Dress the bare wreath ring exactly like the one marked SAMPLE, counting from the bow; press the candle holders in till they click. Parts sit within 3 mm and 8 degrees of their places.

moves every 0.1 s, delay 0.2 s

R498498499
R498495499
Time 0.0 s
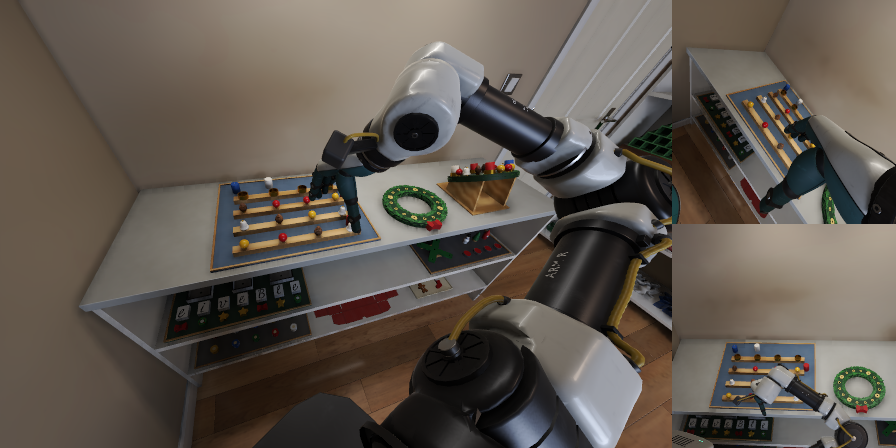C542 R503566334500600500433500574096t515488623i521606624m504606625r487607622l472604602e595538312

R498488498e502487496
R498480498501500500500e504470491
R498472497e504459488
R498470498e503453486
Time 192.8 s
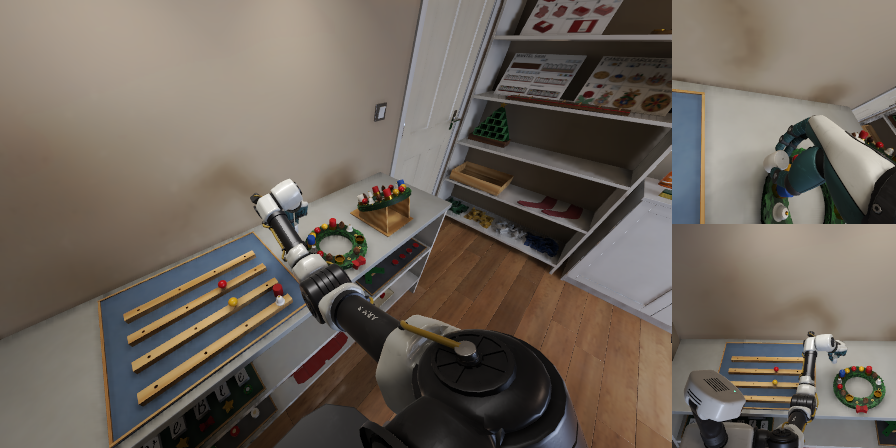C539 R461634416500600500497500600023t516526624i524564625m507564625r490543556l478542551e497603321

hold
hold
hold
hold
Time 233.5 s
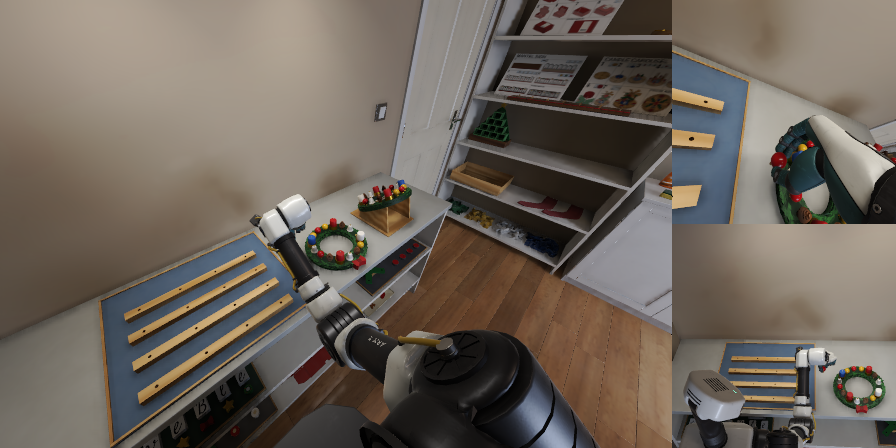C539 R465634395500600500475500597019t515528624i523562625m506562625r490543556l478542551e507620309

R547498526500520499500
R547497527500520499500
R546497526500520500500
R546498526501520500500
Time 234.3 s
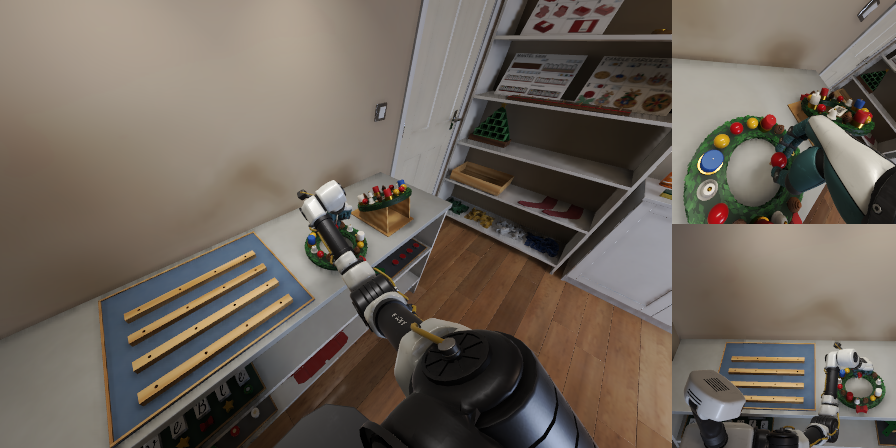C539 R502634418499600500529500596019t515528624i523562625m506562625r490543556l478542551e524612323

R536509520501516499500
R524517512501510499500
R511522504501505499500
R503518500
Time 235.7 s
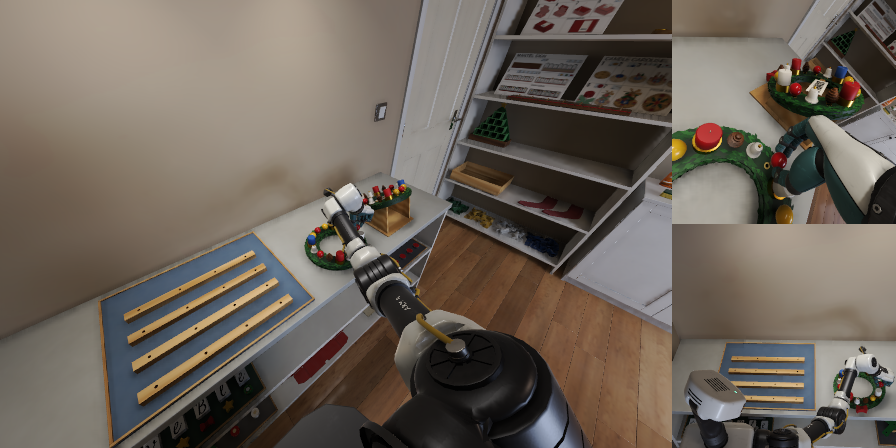C539 R522645430500600500556500583019t514528624i523562625m507562626r490543556l478542551e525604330

R500497497
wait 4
R500500498
R499502498
R499504497
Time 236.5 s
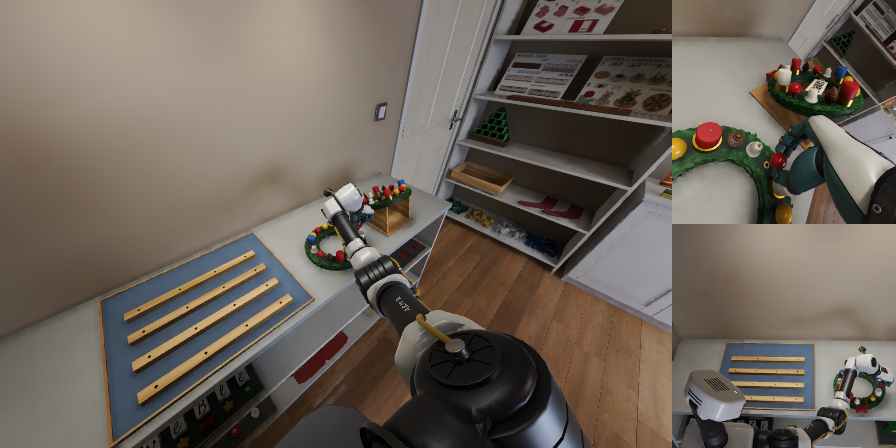C539 R522645430500600500556500583019t514528624i523562625m507562626r490543556l478542551e525604329

R499503498
R500502498
R500501498
R500501498t502515496m499492497
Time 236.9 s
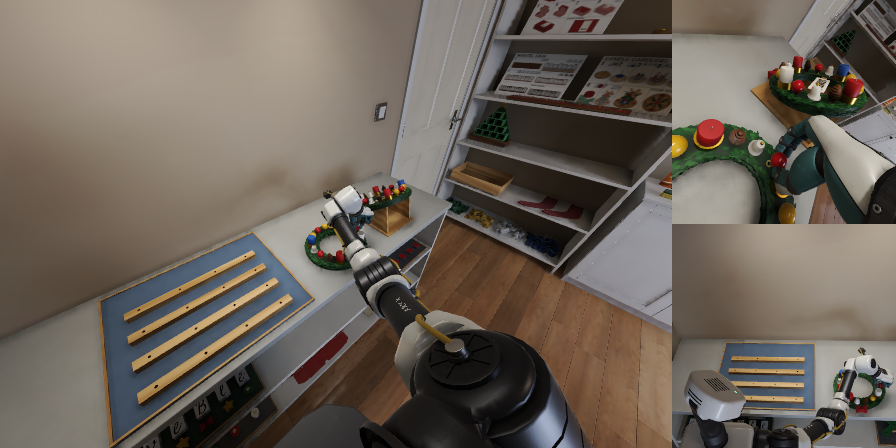C539 R522647429500600500556500583019t514528624i523562625m507562626r490543556l478542551e525605329

R500501498
R500502498
R500503498
R500504498
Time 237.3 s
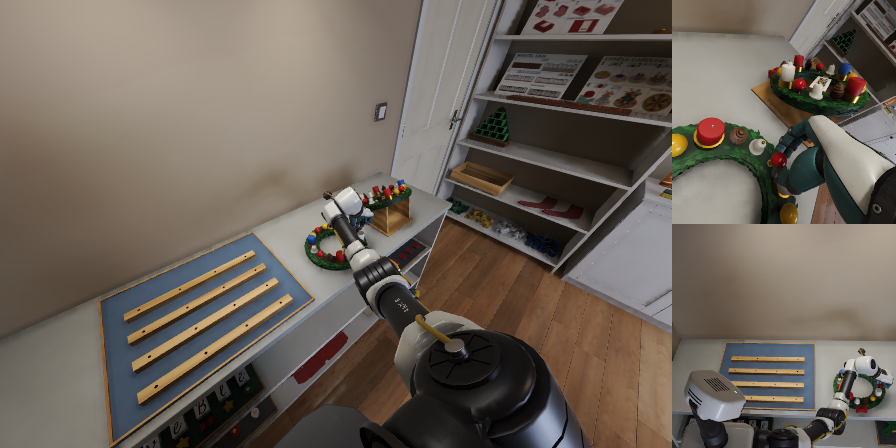C539 R522648429500600500556500583019t515528624i523562625m506562626r490543556l478542551e525605329

R500504498
R500504498
R500504498
hold
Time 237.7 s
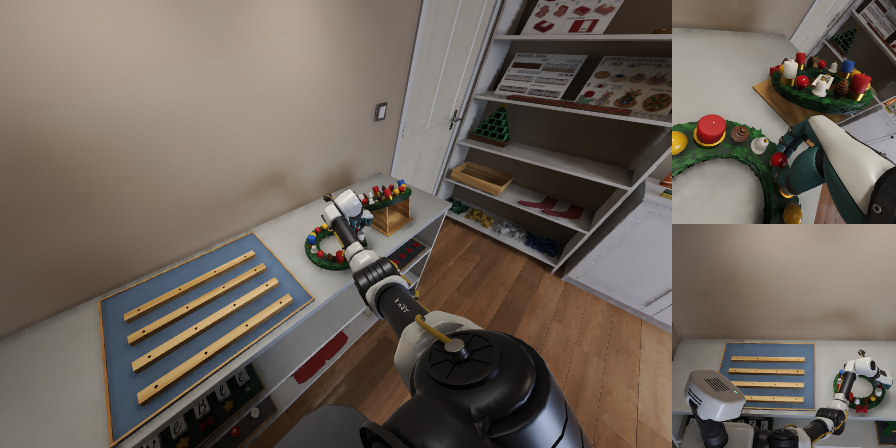C539 R522651429500600500556500583019t515528624i523562625m506562626r490543556l478542551e524605329

hold
Rt501512497i500494498m500494497
R500498498t500505499i500498499m500498499
Rt500499500i500501500m500501500
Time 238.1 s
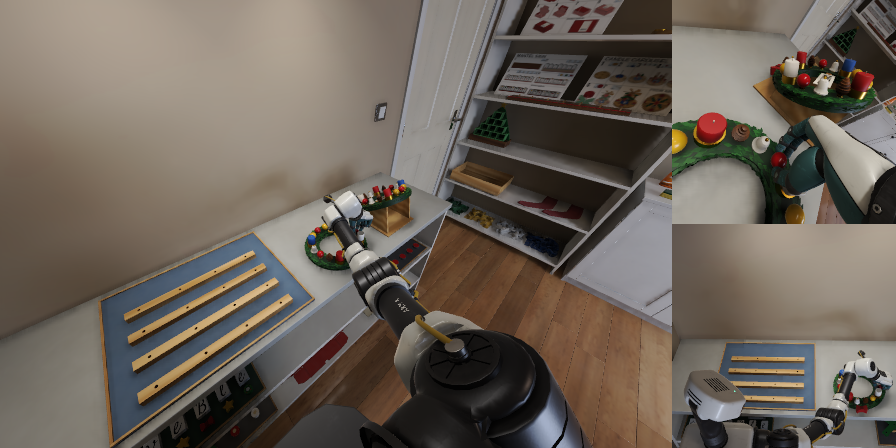C539 R522651430500600501556499583019t515528624i523562625m506562625r490543556l478542551e524605329

R500496498t500497500i499503500m500503500
R500491498t500495500i499505500m500505500
R500483498t500484500i500517500m500518500r500498503l500499501
R500472499t500481500i500522500m500523500r500498506l501498505
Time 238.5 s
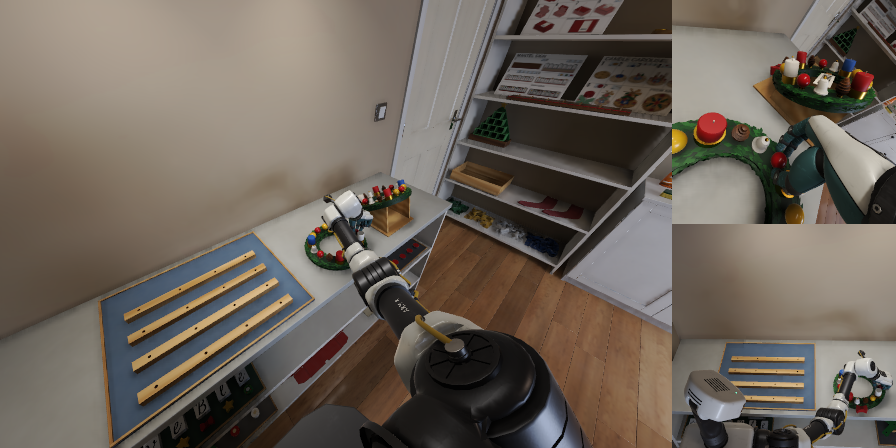C539 R522651429500600500556500583024t515525624i523565625m506564625r490543556l478542551e524605329

R503464498t500486500i500517500m500517500r500499505l500499504
R513459493r500500503l500499503
R526460486r500500502l501498503
R539467481r500500502l501498503
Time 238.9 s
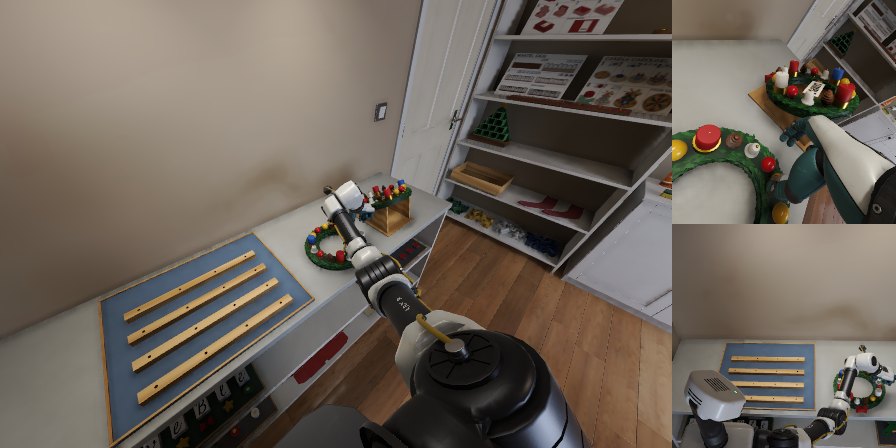C539 R523640429500600501556499583064t514507624i523586626m506586626r490541561l478540555e526604329

R547474478r500500502
R548480476r500500502
R546482476r500500502l500501501
R540485479r500500502
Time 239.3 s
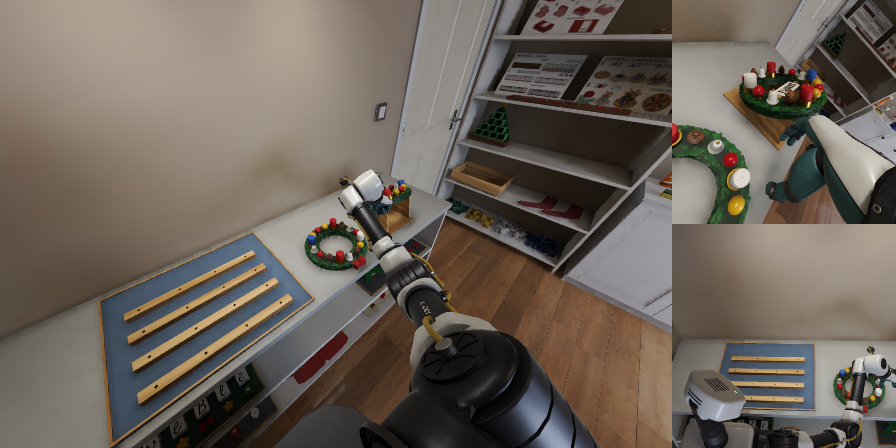C539 R538629422500600501556499583066t514506624i523587626m506587626r490541564l479538558e544605327

R533487483l500501501
R523490488
R515492492
R507495495
